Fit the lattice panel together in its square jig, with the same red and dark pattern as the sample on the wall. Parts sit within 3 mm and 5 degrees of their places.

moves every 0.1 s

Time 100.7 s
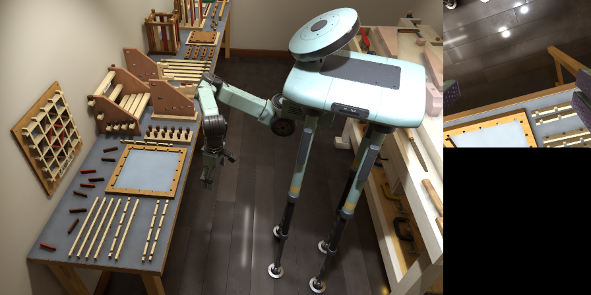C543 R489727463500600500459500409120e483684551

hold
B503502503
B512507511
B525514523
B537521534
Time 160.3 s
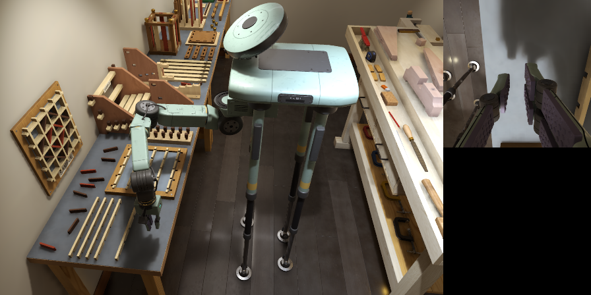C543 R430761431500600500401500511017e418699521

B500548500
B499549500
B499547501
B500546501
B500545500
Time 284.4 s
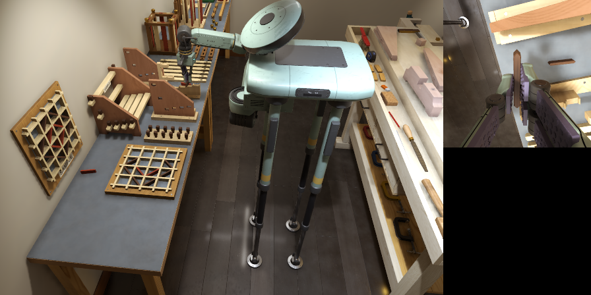C543 R450725633500600501405500531007e539686633

R485497435499487500500e480503505
R485503436499486500500e474503505
R483509437498484500500e470502505
R481515437499483500500
R480520440499482500500
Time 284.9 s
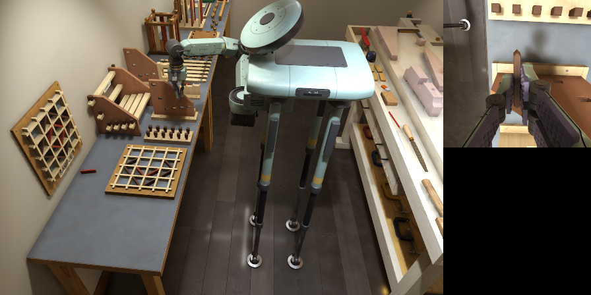C543 R443728604500600501400500507007e525685635

R480525442499482500500
R479528442499481500500
R479529444499481501500
R479531443499480501500
R479530445499481501500
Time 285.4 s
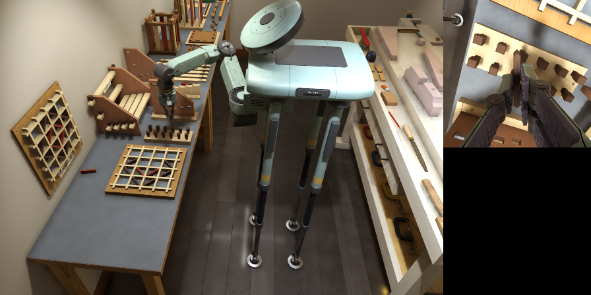C543 R431743572500600501404501471007e500688634

R479530445499481501500
R479530444499480500500
R480530446499481500500
R481528451500483501500
R485524463500487501500
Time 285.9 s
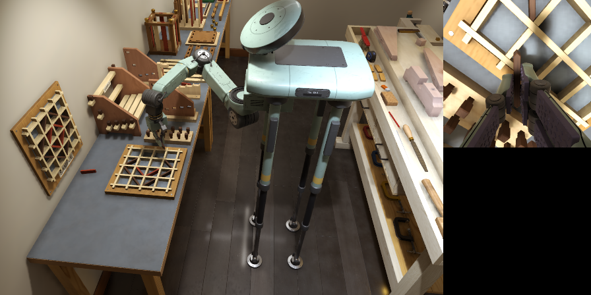C543 R421758545500600501419501442007e471693623

R490520476499492501500
R495513488499496501500
R498506496
hold
hold
hold
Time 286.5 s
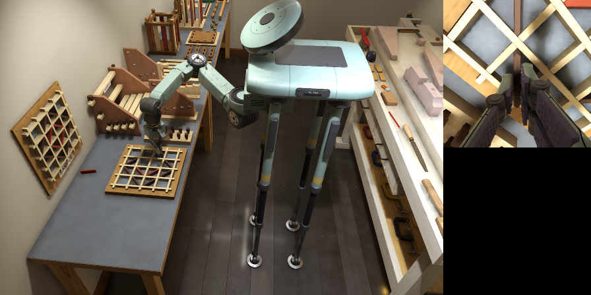C543 R419763541500600500422500437007e465696619

R499502501499500501500
R499505501
R500507500498500502500
R500506500e503500502
R500506500
